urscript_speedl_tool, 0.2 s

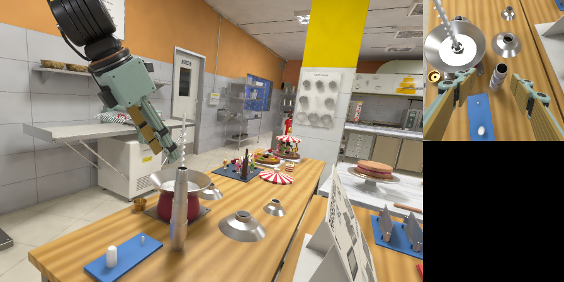R -118 157 607, 41 83 38, 67 1 -75, 74. Camera 1344, 2 20 98, 100 -9 0

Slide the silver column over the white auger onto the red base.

speedl(in_tool([-0.065, 0.060, 0.066, -0.01, 0.02, 0.03]), a=5)
rq_move(148)
